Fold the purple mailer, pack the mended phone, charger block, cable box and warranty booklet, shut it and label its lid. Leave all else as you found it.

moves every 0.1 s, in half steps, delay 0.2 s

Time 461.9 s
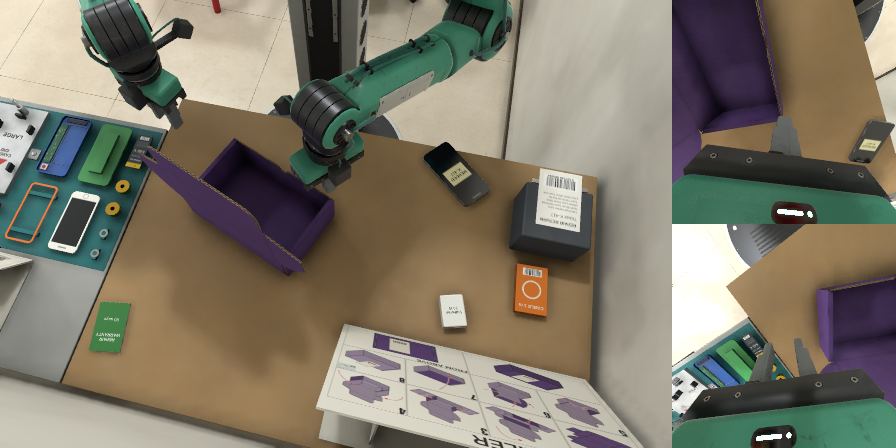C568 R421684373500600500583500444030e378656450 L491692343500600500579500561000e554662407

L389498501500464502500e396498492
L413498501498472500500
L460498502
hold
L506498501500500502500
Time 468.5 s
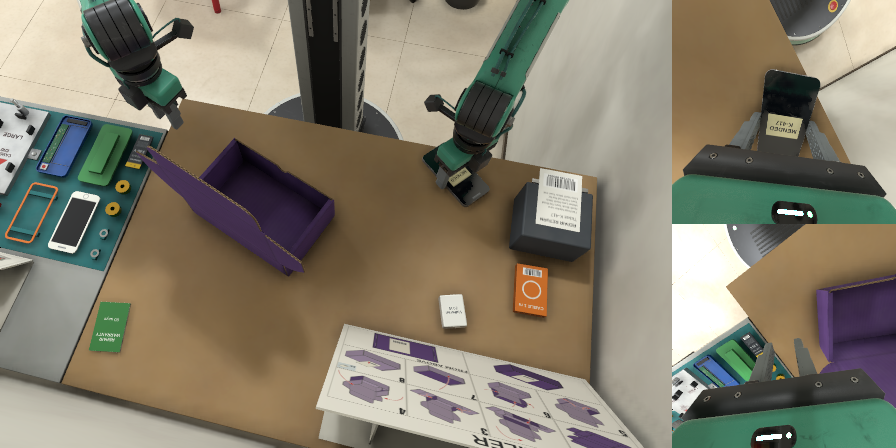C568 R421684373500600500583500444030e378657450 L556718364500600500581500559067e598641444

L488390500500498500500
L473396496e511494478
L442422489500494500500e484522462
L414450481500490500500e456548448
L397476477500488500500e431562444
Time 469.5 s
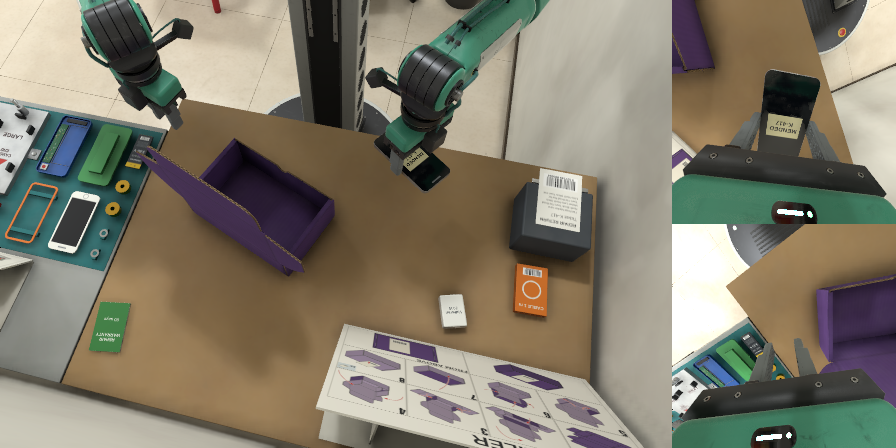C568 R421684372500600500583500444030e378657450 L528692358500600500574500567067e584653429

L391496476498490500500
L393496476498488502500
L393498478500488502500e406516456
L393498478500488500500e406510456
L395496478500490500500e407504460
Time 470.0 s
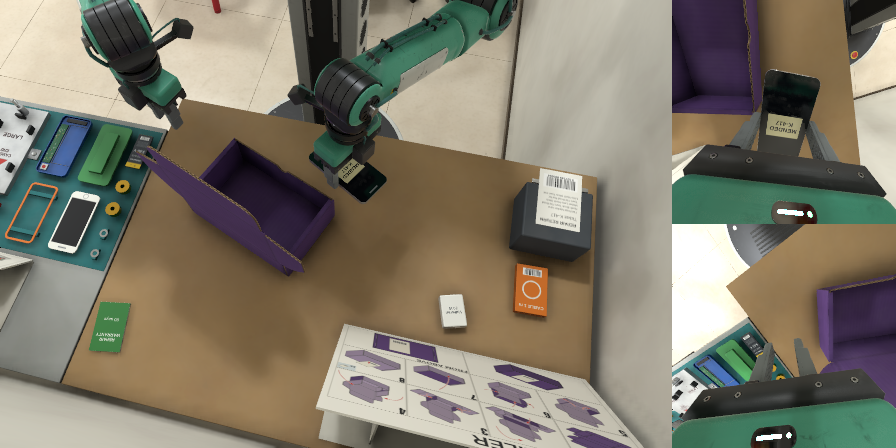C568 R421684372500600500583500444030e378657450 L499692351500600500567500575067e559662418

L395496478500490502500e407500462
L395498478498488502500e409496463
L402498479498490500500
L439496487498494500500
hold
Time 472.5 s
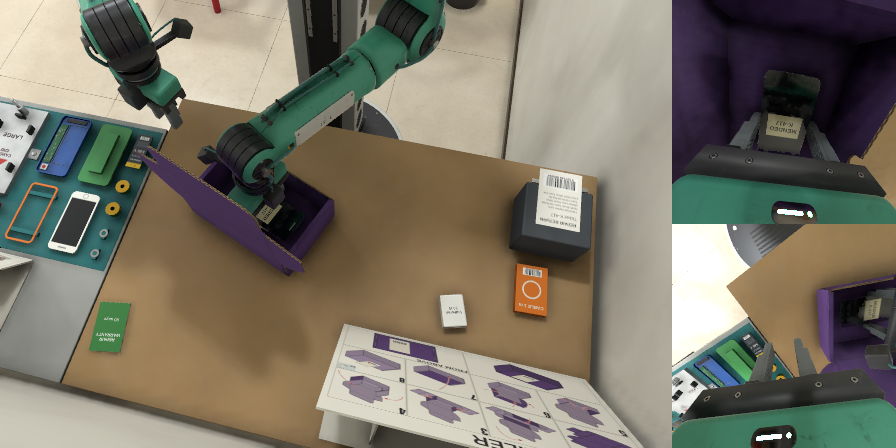C568 R421684373500600500583500444030e378656450 L463717342500600500556500583067e529663408

hold
hold
L502474502
L502430502
L504398499
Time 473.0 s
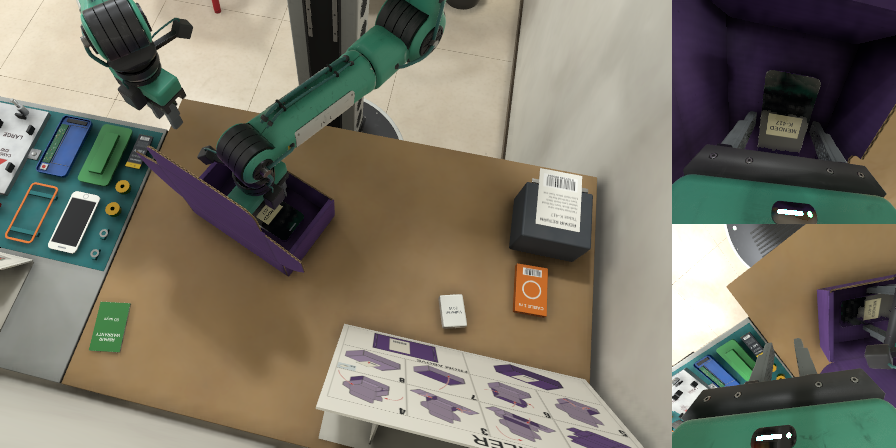C568 R421684373500600500583500444030e378656450 L464716342500600500556500583080e529663408

L510390497500502500500e497496478
L532412485502510500495e517496467
L566448466502520500500e545494461
L590478452500526500495e567492461
L601492448500528500500e577490462
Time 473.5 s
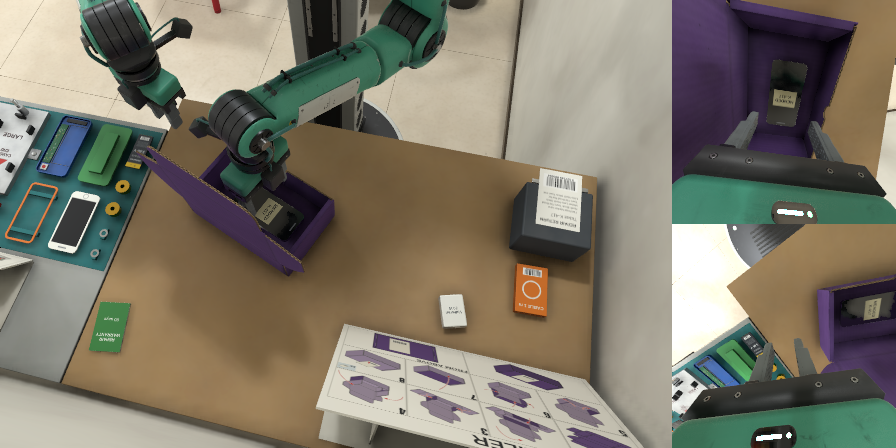C568 R421684373500600500583500444030e378656450 L468693340500600500560500580075e530663404

L599498448500528500495e577488464
L599498446500530500500
L597498449500530500500
L597498449500528498500
L599498446500528498500
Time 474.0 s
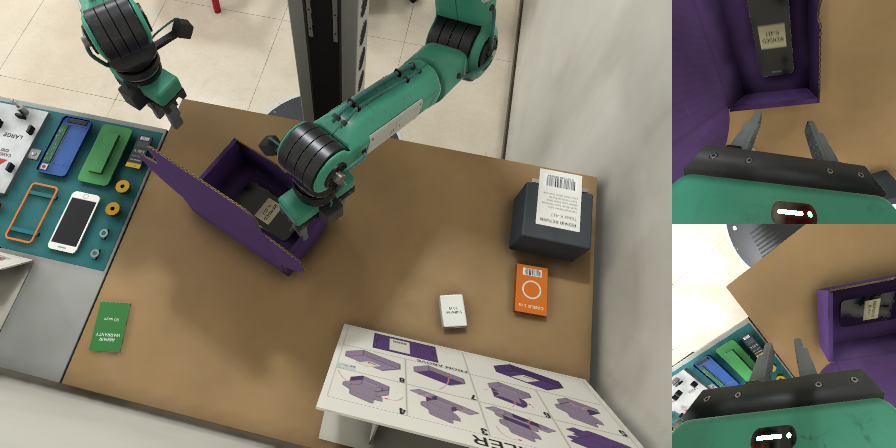C568 R421684373500600500583500444030e378656450 L493692325500600500579500561065e550660395

L597498447500528500500
L597498449500528500500
L597498449500530500500
L597498449500530500500
L595498449498528500500
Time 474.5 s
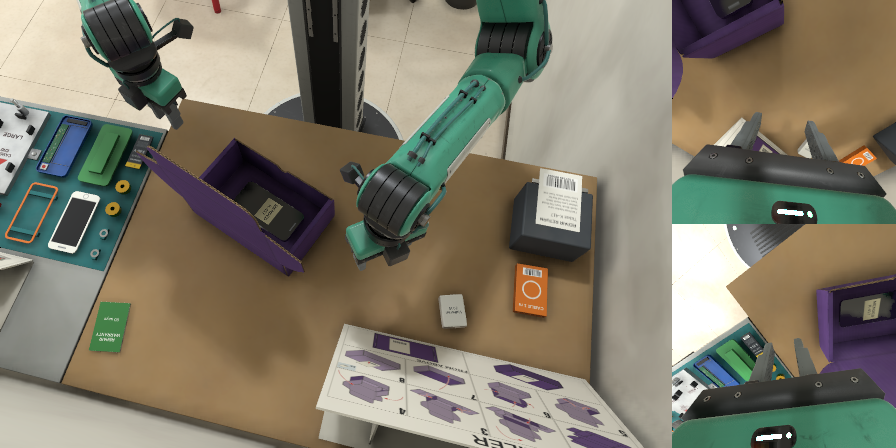C568 R421684373500600500583500444030e378656450 L519692310500600500592500538065e568653387

L593500449498528500500
L597502449500530498500
L580522457500524498500
L556556471500516500500
L528560486500510500500
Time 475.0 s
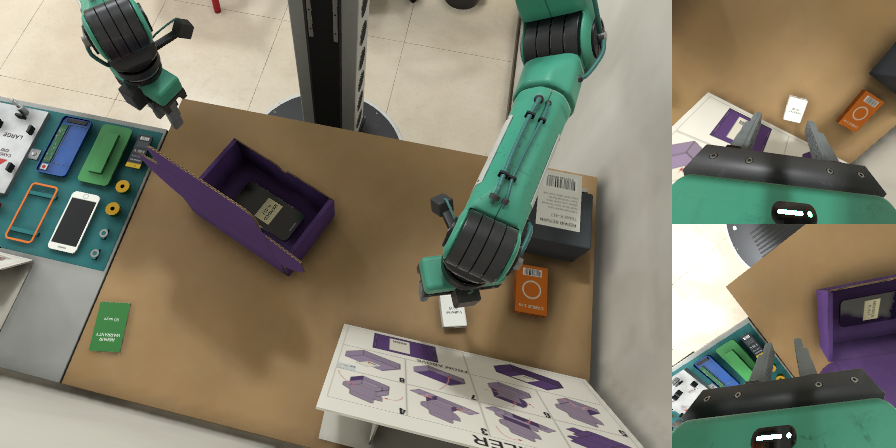C568 R421684373500600500583500444030e378656450 L545693295500600500599500512065e582643380

L510532497
hold
hold
hold
hold
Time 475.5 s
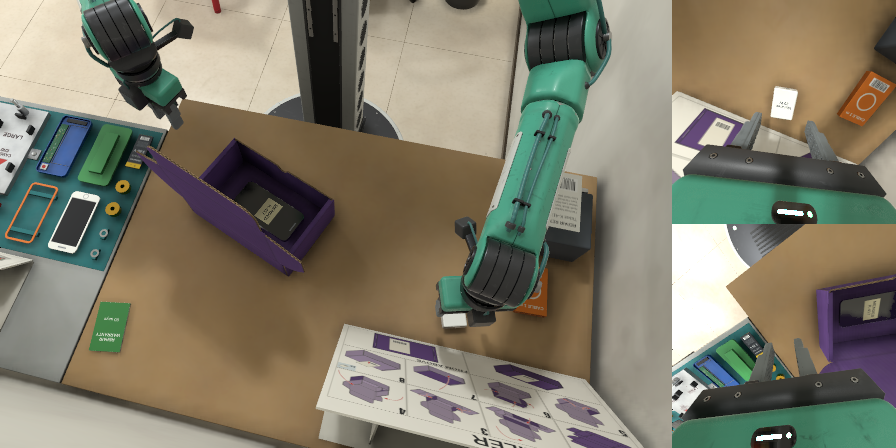C568 R421684372500600500583500444030e378656450 L551702292500600500600500506065e583642379

hold
L497498505
hold
L497496505
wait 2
L497532507
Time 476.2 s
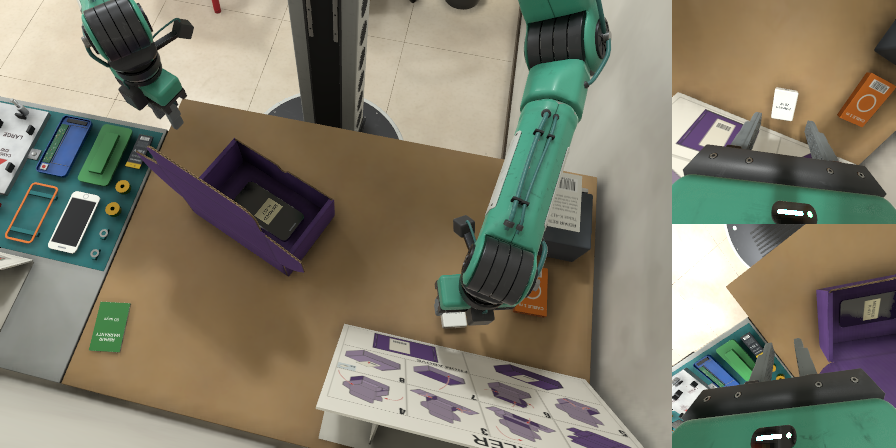C568 R421684373500600500583500444030e378656450 L550702292500600500600500506065e583642379

L496566511
L494572511
L497552505
L499530504
hold
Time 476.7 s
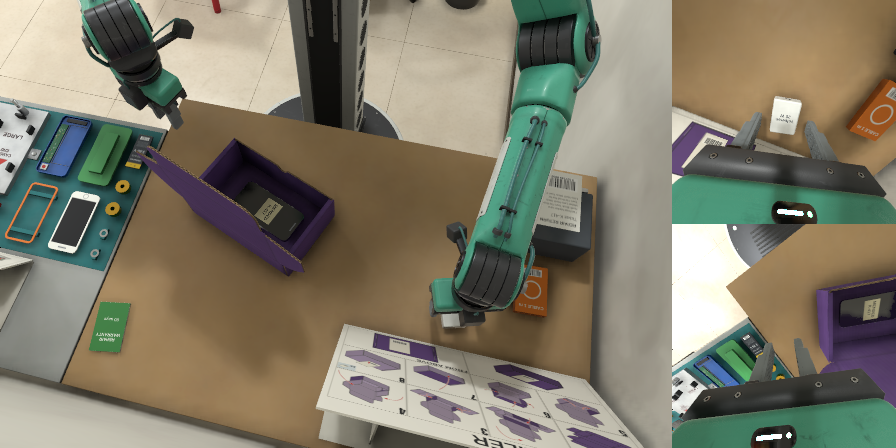C568 R421684373500600500583500444030e378656450 L550713294500600501600500506065e580644380

hold
L500496502498500500496
hold
hold
L498496502500500500496
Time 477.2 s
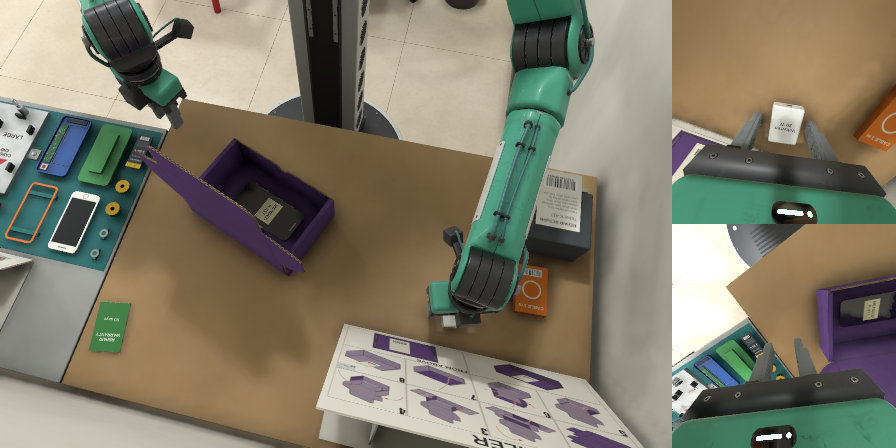C568 R421684373500600500583500444030e378656450 L550717294500600500600500506065e579645381

hold
L498498502500500500496
hold
L500498502500500500496
hold
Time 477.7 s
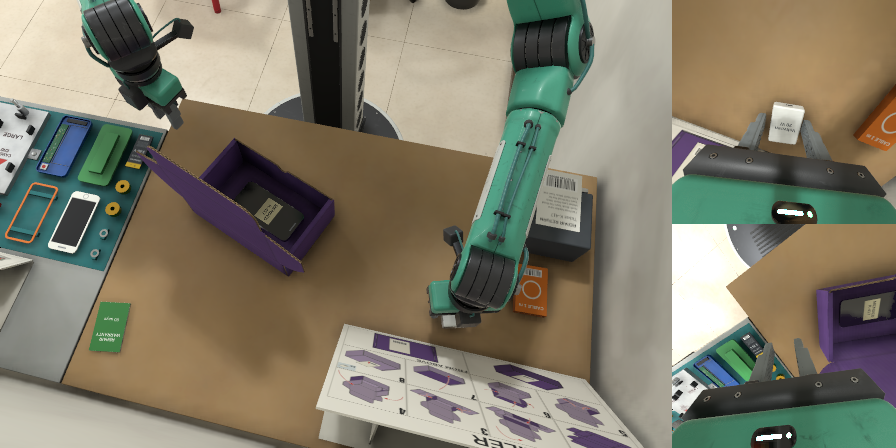C568 R421684373500600500583500444030e378656450 L550717294500600500600500506053e579645381

L500498502500500498496
hold
L498496502500500500496
hold
L498496502500500500496
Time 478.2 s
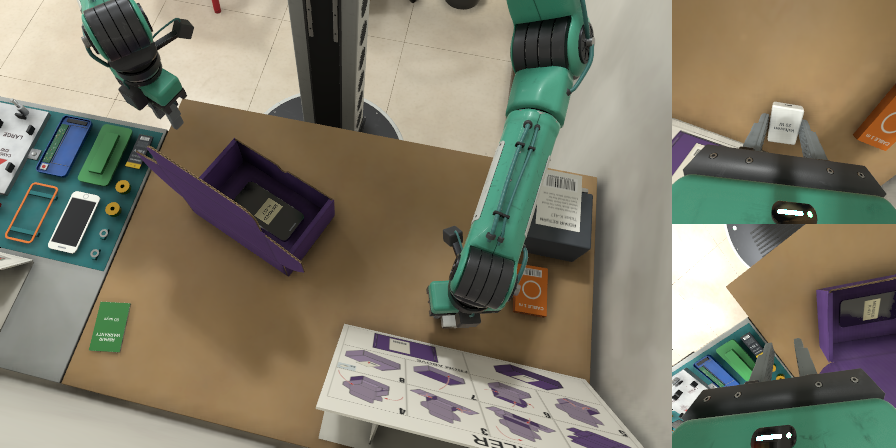C568 R421684373500600500583500444030e378656450 L550717294500600500600500506045e579645381

L498498502
hold
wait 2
L500450502
L498406502
L487390508500502500500e531478493
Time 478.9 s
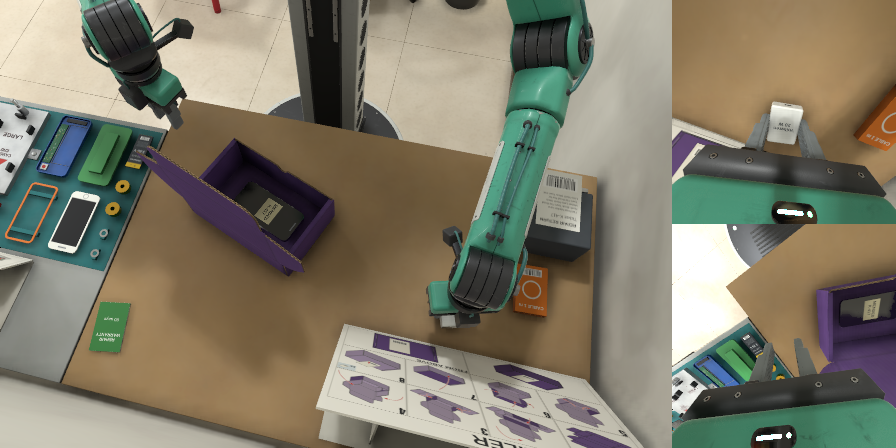C568 R421684372500600500583500444030e378656450 L550716294500600500600500506041e579645381

L469400519500506500500
L440424533500514500500
L418458545500520500500
L403482551500524500500
L401494554500524500500
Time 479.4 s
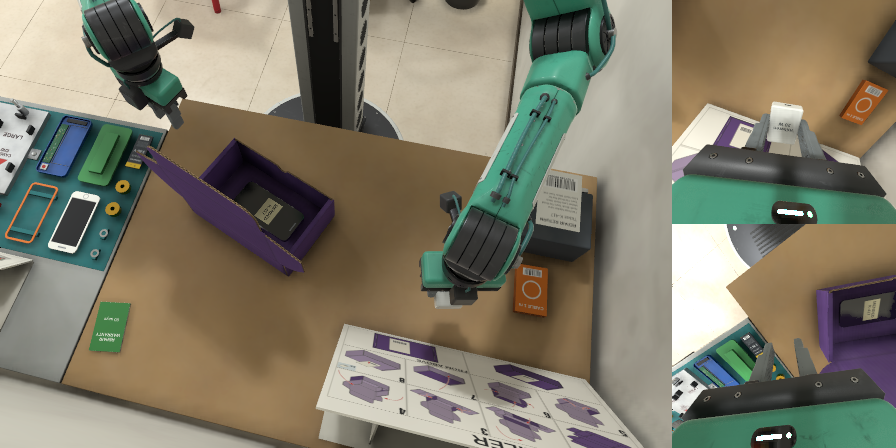C568 R421684373500600500583500444030e378656450 L541693299500600499600500499041e585642381

L399498556502524502500
L401498554502524502500
L401498554500524500500
L401498554500524500500
L403498553500524500500
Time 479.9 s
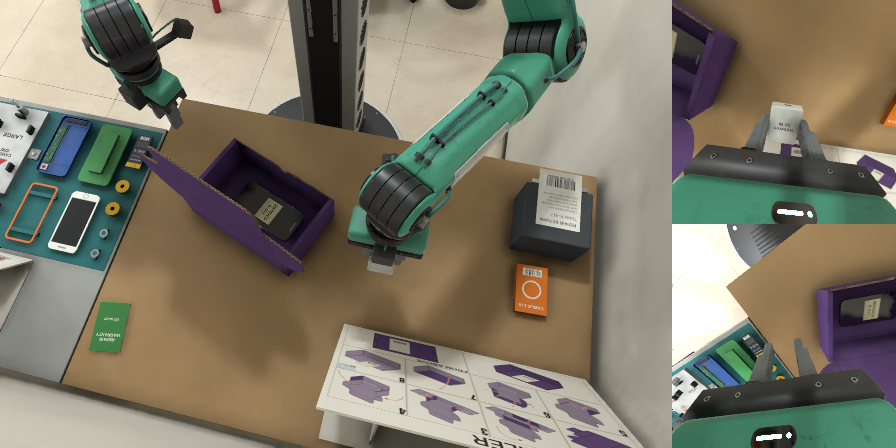C568 R421684373500600500583500444030e378656450 L515692313500600500597500477041e577647382

L401498554500526500500
L401498552500524500500
L401498554500524502500
L403498553500524502500
L409496551500524500500
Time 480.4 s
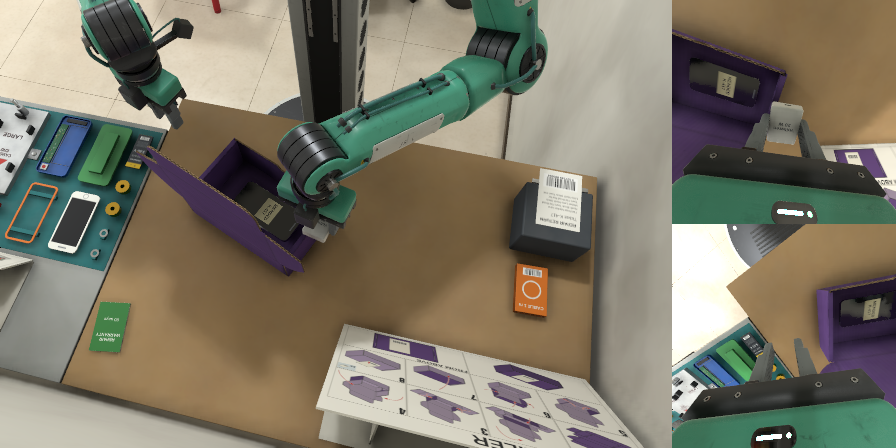C568 R421684373500600500583500444030e378657450 L489692327501600500590499456041e564651381

L442498531500514500500
L480498513
hold
hold
hold
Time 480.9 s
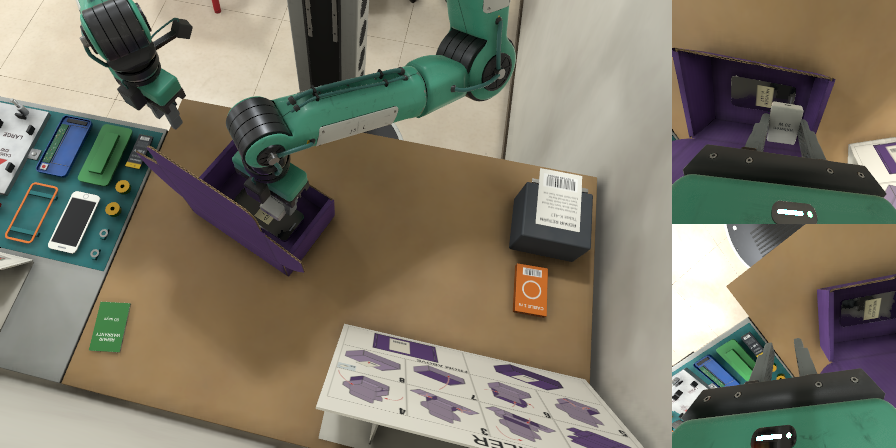C568 R421684373500600500583500444030e378656450 L473692335500600500583500444041e553654380

hold
L502500502
L504500501
hold
hold
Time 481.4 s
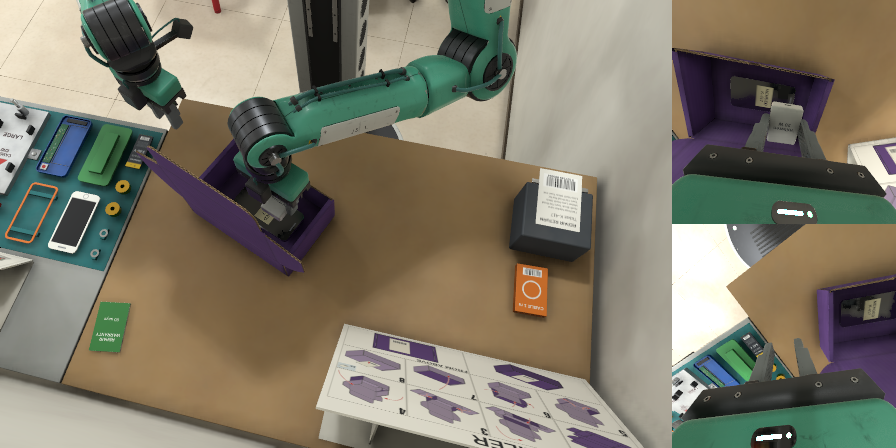C568 R421684373500600500583500444030e378656450 L474692335500600500583500444041e553654380

hold
L496534501
L492570501
L494586503
L496580503498502500500
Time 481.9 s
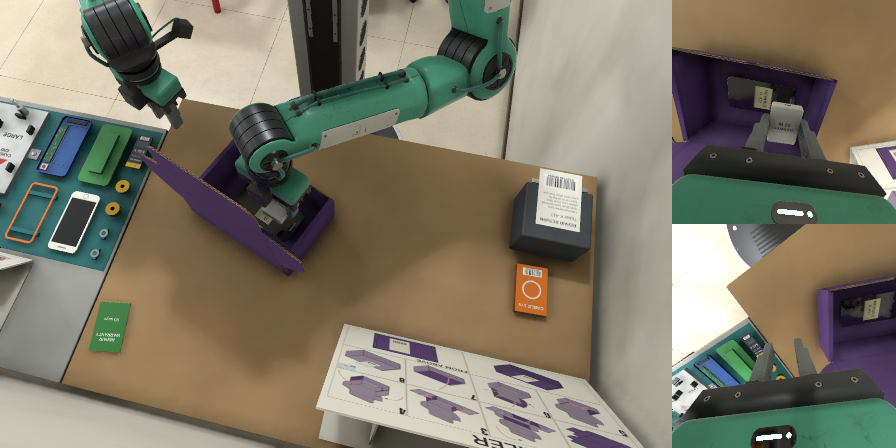C568 R421684373500600500583500444030e378656450 L473697335500600500583500444041e553654381

L498562502
L500542502
L502520502
L502504502500500500514
hold
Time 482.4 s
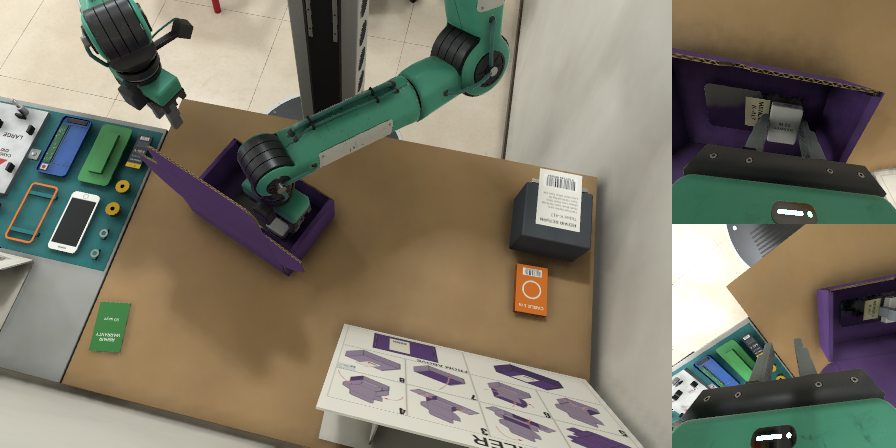C568 R421684373500600500583500444030e378656450 L473714335500600500583500444041e551656384

L500498500
hold
L500492502
L502454502
L504416501500500500523
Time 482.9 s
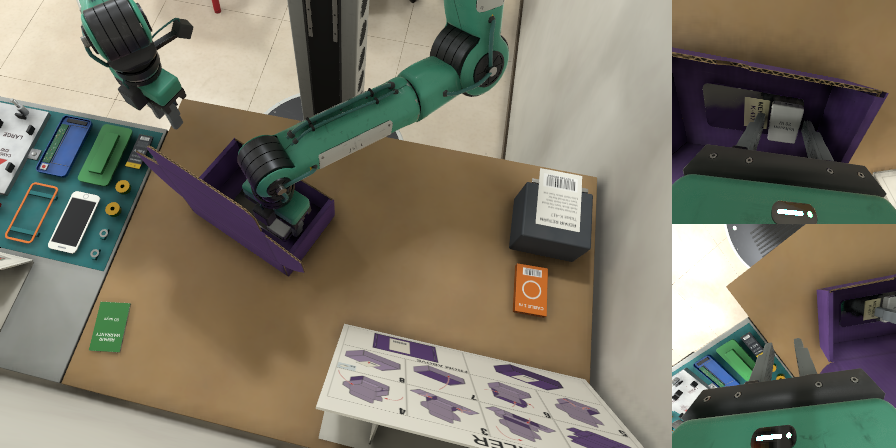C568 R421684373500600500583500444030e378656450 L472714335500600500583500444055e551656384

L510398498500498500500
L524406496
L556438485500494500500
L585472477500490500500
L601492474500490500500
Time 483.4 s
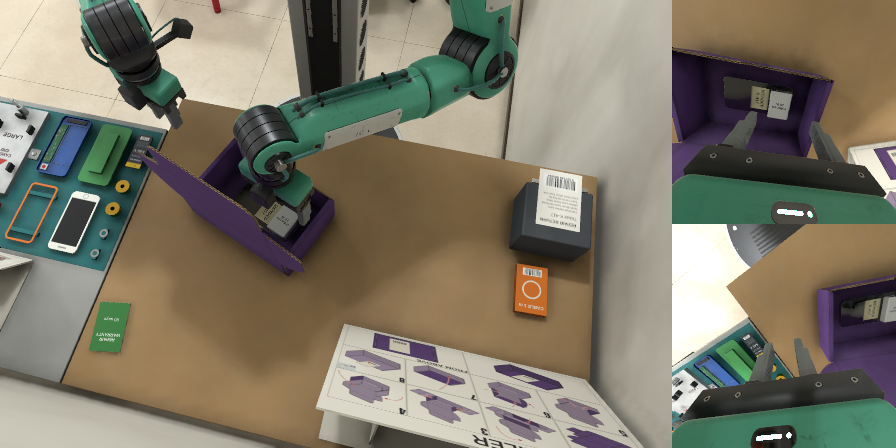C568 R421684373500600500583500444030e378656450 L476693334500600499583500445078e554654381

L605498472500490500500
L603500474500490500500e574476509
L601498472500490500500
L601498472500490500500
L601500472500490500500
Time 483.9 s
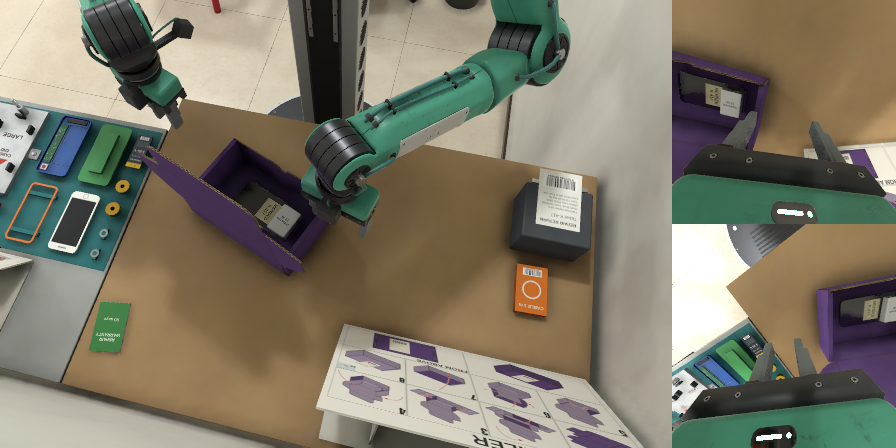C568 R421684373500600500583500444030e378656450 L503692326500600500588500453078e572650384

L599500475500490500500
L599498475500490500500
L599498475500488498500
L601498472500488498500
L599498475500490500500
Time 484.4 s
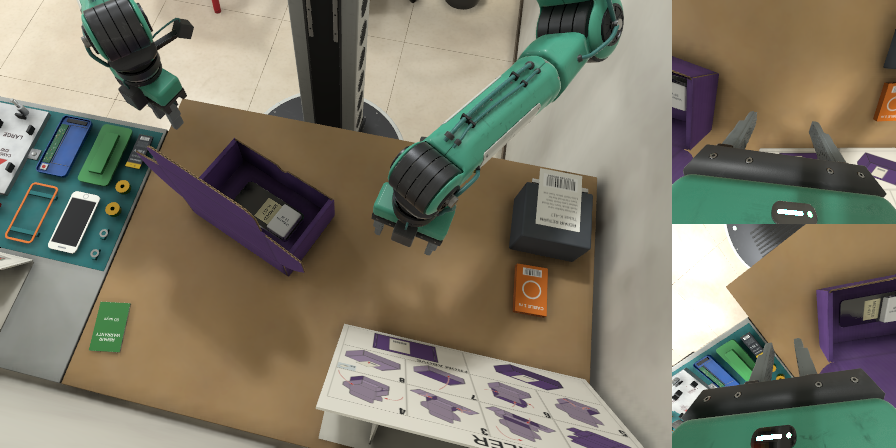C568 R421684373500600500583500444030e378656450 L529692318499600500592500462078e590642387

L601498474500490500500
L599498475500490498500
L599498473500490498500
L599498475500490500500
L599498475500490500500
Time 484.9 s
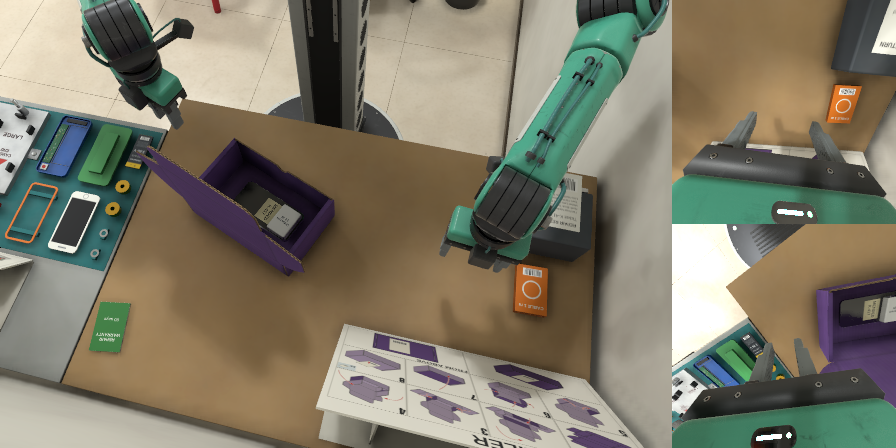C568 R421684373500600500583500444030e378656450 L556692310500600500596500471078e602634390

L599502475498490498500
L593510475498490498500
L570538483500492500500
L541562490
L516550496500498498500
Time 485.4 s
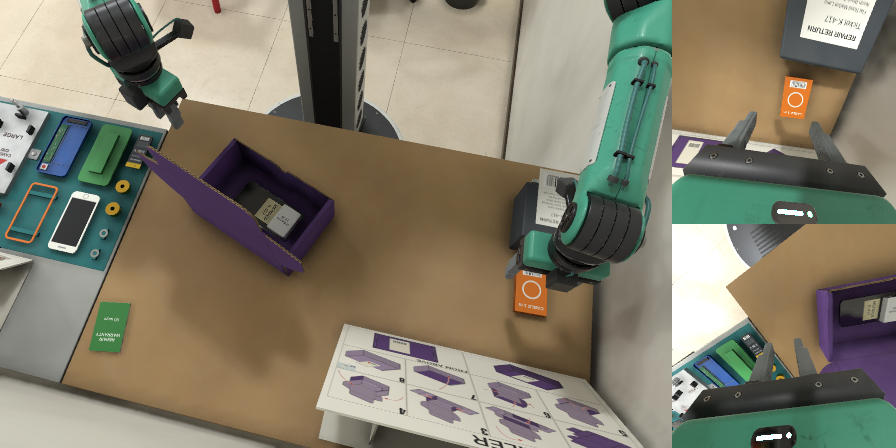C568 R421684373500600500583500444030e378656450 L582694302500600500598500480078e609627391

L502516500
hold
hold
L499498504
hold
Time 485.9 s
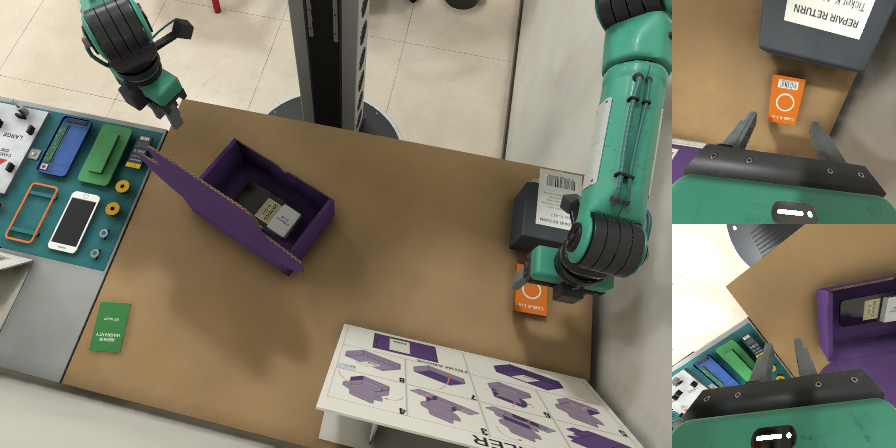C568 R421684373500600500583500444030e378656450 L586702301500600500598500481078e606629390

L496498503
hold
hold
hold
L500532514500498500500
L501564522500496500500
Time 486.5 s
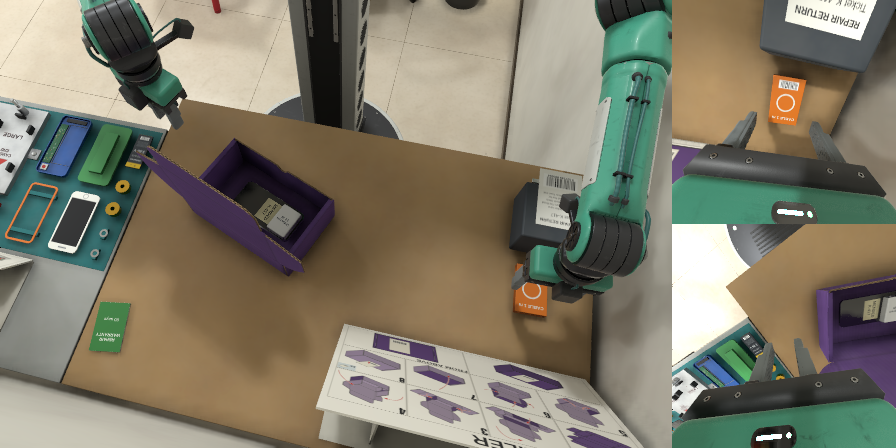C568 R421684372500600500583500444030e378656450 L585702301500600500598500481078e606629390

L499574520
L499554508
L497530505
hold
hold
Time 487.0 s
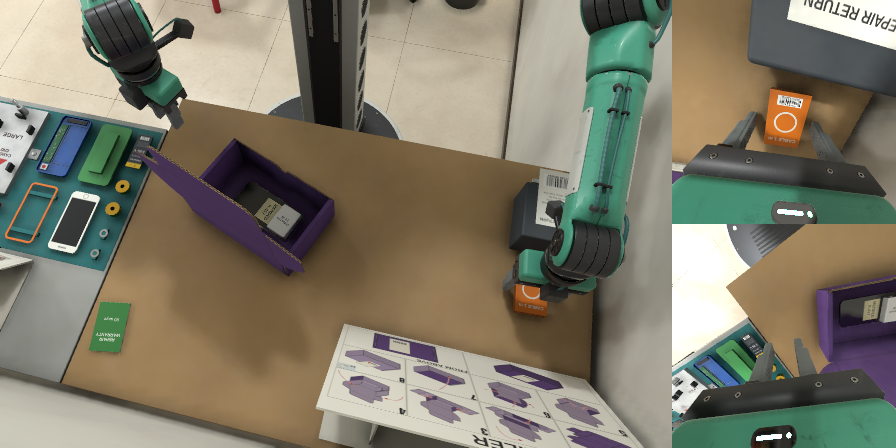C568 R421684373500600500583500444030e378656450 L586716304500600500599500483078e602634392

L501498504500498500497
hold
L498498502500500500497
hold
L498496502500500500497
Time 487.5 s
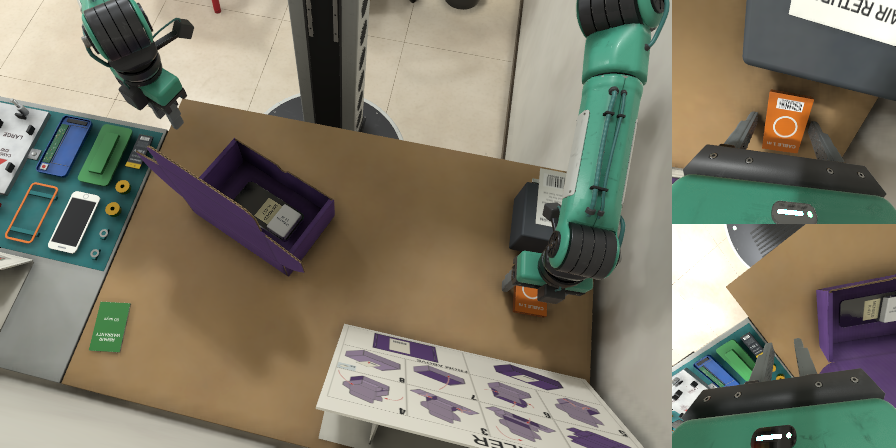C568 R421684373500600500583500444030e378656450 L586717304500600500599500484075e602635392

hold
L498496502498500500497
hold
L500498502500500500497
hold
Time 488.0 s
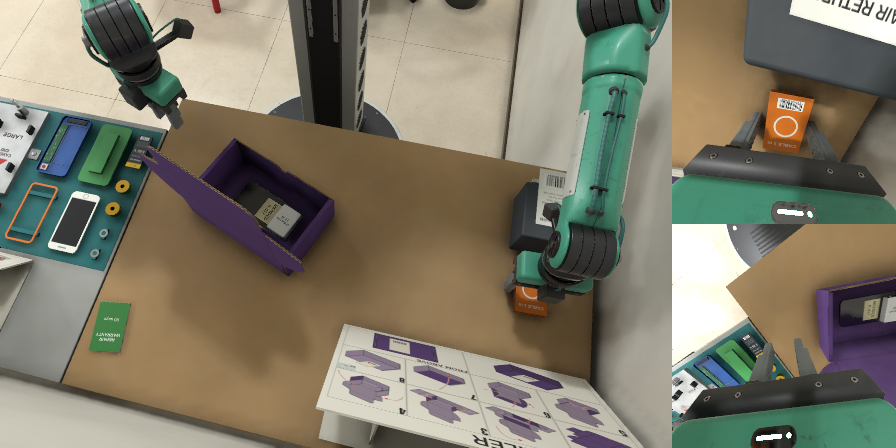C568 R421684372500600500583500444030e378656450 L586717304500600500599500484066e602634392

L498498502500500500497
hold
L498496502500500500497
hold
L498496502500500500497
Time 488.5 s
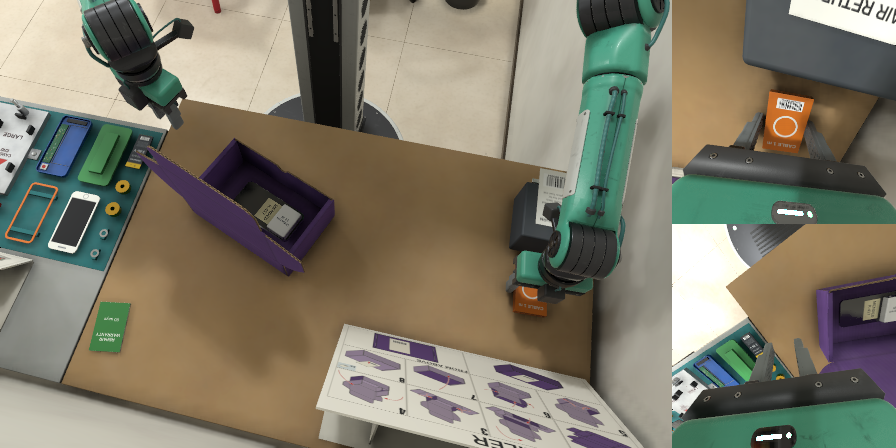C568 R421684372500600500583500444030e378656450 L586717304500600500599500484060e602634392

L498498502
L498498502500500500497
hold
hold
L500454502
L498410502
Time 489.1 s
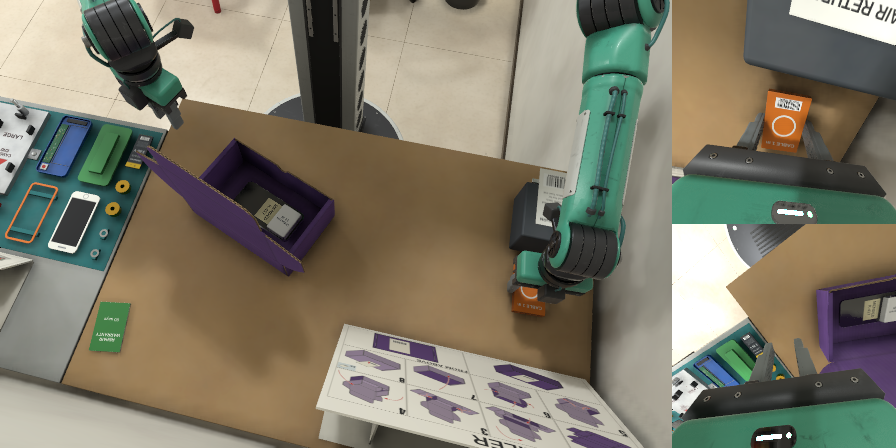C568 R421684373500600500583500444030e378656450 L586717304500600500599500484055e602634392

L490390503
L472400512500502500500
L444422519500506500500
L419452527500508500500
L404478531500510500500
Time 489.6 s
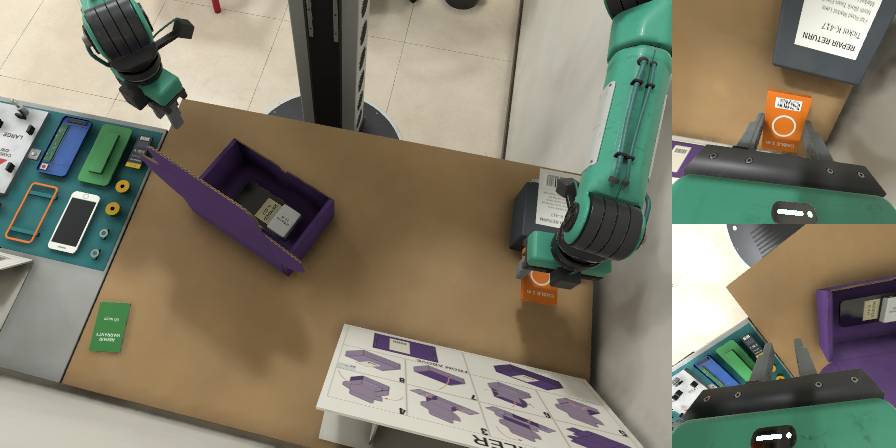C568 R421684373500600500583500444030e378656450 L582695306500600500598500482055e609628394

L398492534500510500500
L398498534500508500500
L398498534500508500500
L398498534500510500500
L398498532500510502500
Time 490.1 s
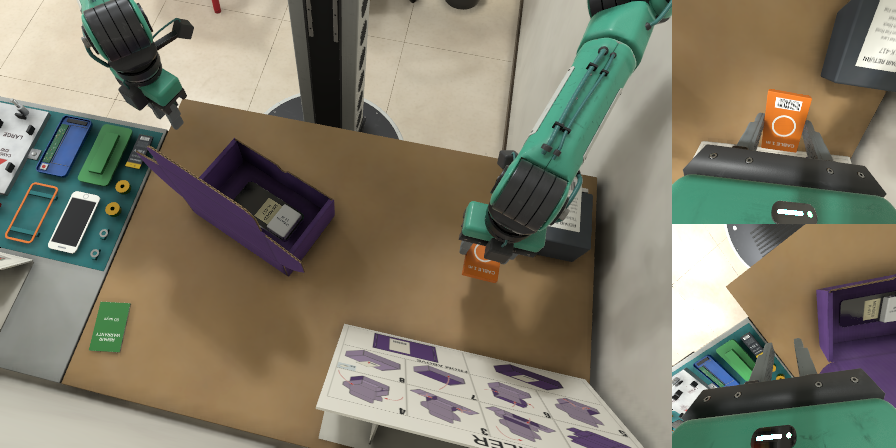C568 R421684372500600500583500444030e378656450 L556692314500600500597500474055e605632394

L398498534500510502500
L398498534500510500500
L396498534500510500500
L398498532500508500500
L400498534500508500500
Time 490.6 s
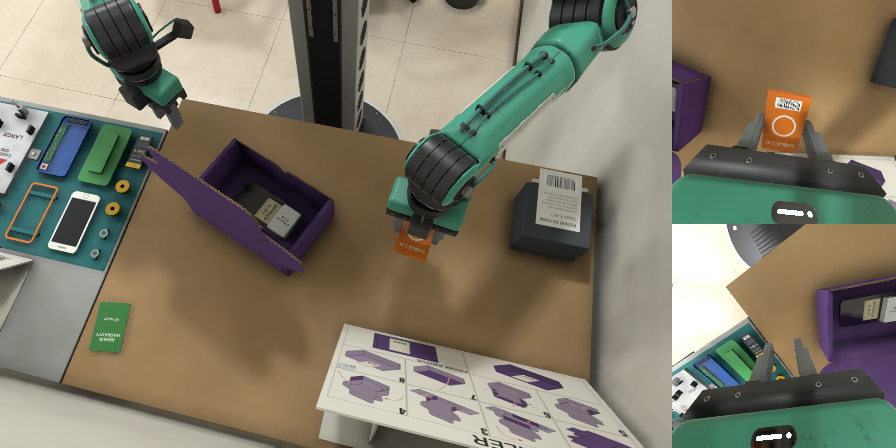C568 R421684373500600500583500444030e378656450 L529692323500600500594500465055e594641391

L398498534500510500500
L400498534500510502500
L400496534500510502500
L400498534500510500500
L398498532500510500500
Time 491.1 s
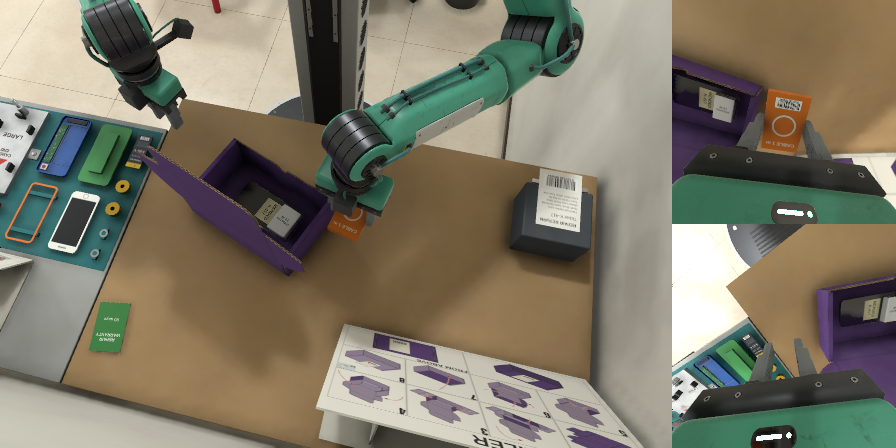C568 R421684373500600500583500444030e378656450 L502692332500600500591500458055e578649387

L398498534500510500500
L398498534500508502500
L400498534500508502500
L402498533500510500500
L402498533500510500500
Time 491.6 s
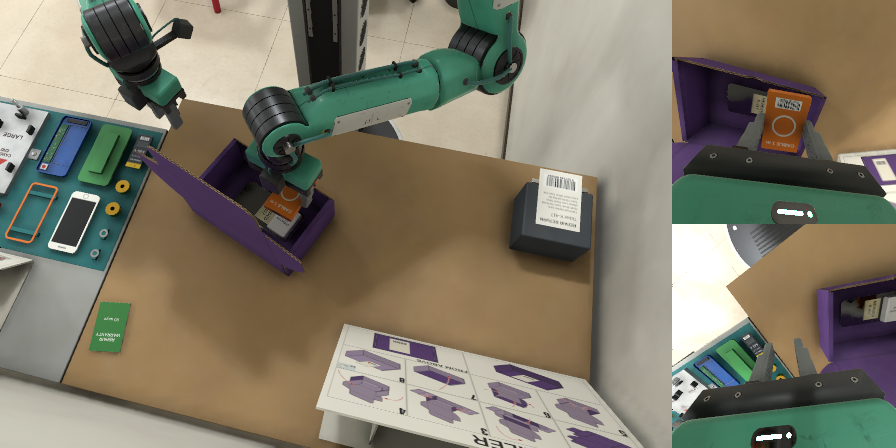C568 R421684373500600500583500444030e378656450 L475692341500600500587500450055e558654384

L408498530500508500500
L441498521
hold
L502498502500502502500
hold
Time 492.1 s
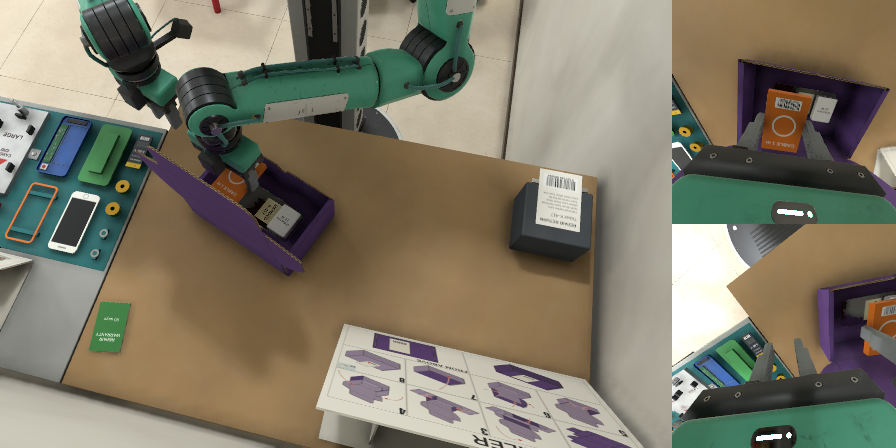C568 R421684373500600500583500444030e378656450 L454692347501600500583500444055e538656383

hold
hold
L500498502
R482504513498498500540 L500518502
R446516533496494501540 L502554502
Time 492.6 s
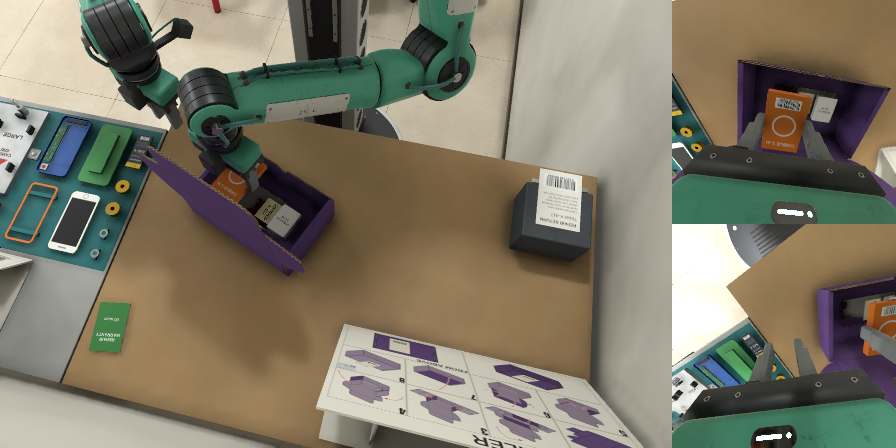C568 R421684373500600500583500444030e378656450 L454692347500600500583500444055e538656383

R418526545494488501540 L502578502
R407528541492484501500 L501584504
R416526505490484503500 L501572504
R438518453488482504500 L500552500498500500500
R464510412490482503500 L502532498
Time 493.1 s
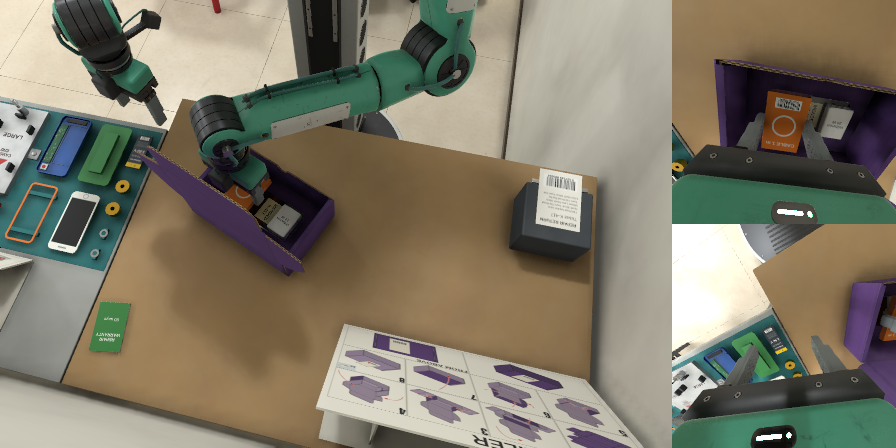C568 R403690381499600495588499452078e365650464 L454708348500600500583500444055e539657386

R486502395492486503500 L504514499
R499498391492488503500 L504502501500500500514
R502496392492486503500
R500496395492486503500 L500472502
R500496395492488503500e515492413 L500430502
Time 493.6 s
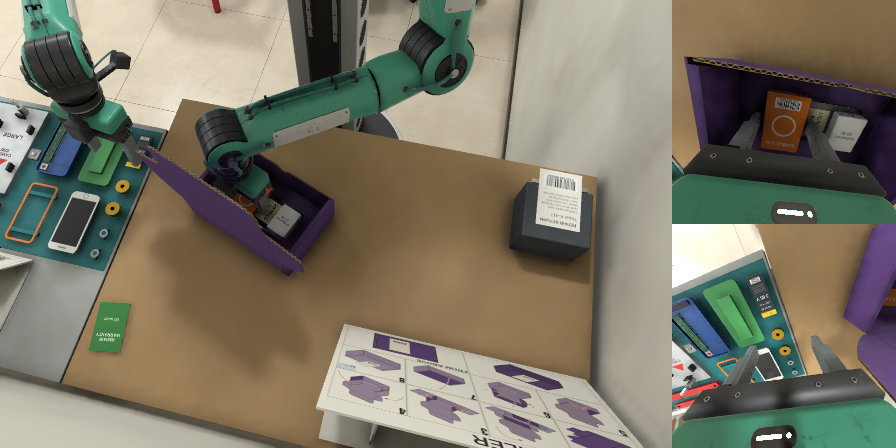C568 R396692356498599487594498466078e362648451 L454715347500600500583500444069e538658387

R502496392490488503500 L508402499
R502496392490488502500 L517396491
R502498392492488501500 L539416480
R501496391492488503500 L567446461
R504496392492488503500 L589472450
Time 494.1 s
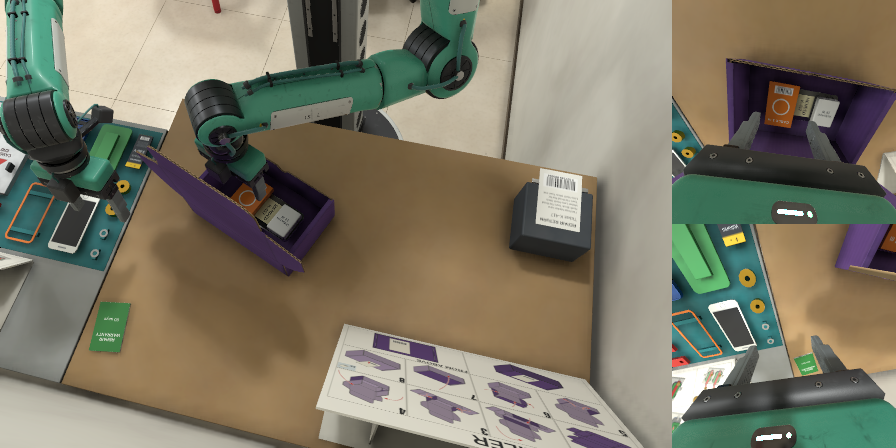C568 R395692327498598480597498477078e367646428 L456695346500600500583500444069e539657384

R504496392490488503500 L597482445
R502496392490486503500 L595484445e572478479
R500500395492486503500 L593486445
R498520409492490501500 L593484445
R500552437494494501500 L593484445
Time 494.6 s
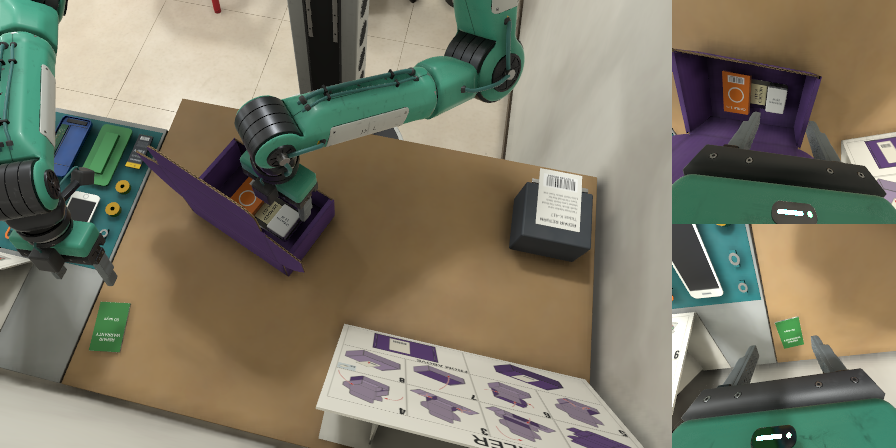C568 R395692297498597474599499489078e375640405 L479688332500600500583500444069e555653379

R501558467496496501500 L593484445
R500530490 L591486448
L573488460
L536492482
hold
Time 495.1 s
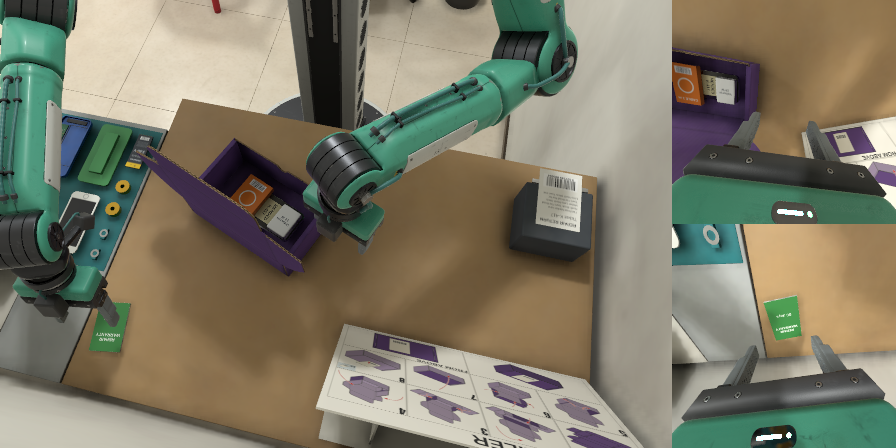C568 R395702285499596471600500494078e384634393 L503684316500600500583500444069e572646376

L496498503
hold
hold
hold
hold
R500498502
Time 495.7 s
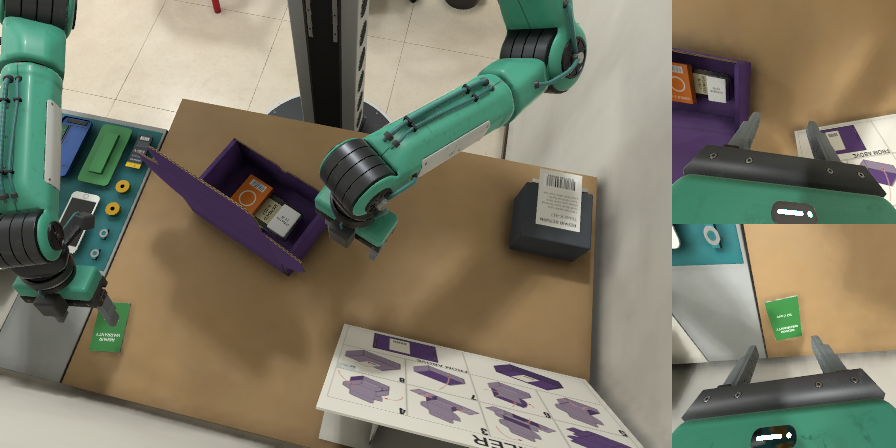C568 R395702285499596471600500494078e384635393 L506684315500600500583500444069e575644375

hold
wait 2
R504522499500498500497
R506548499
R506558501500498500500
R504550501
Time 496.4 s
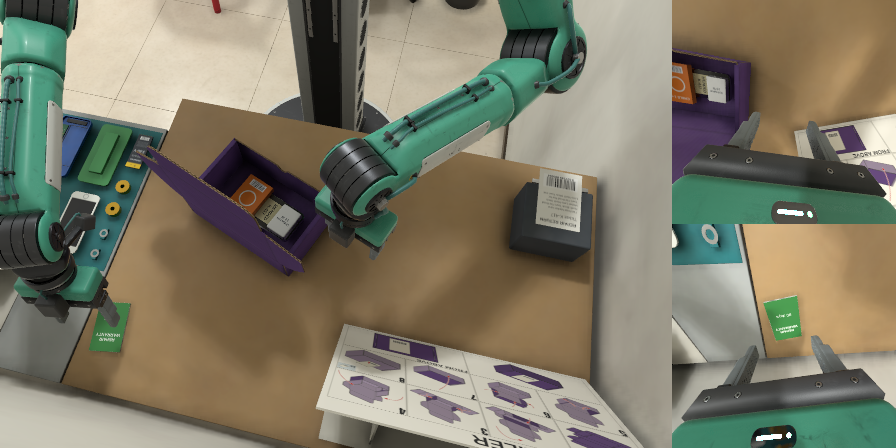C568 R395704285499596471600499494075e385634392 L506684315500600500583500444069e575644375

R502542502
R501534504
R499518504500500500497
hold
hold
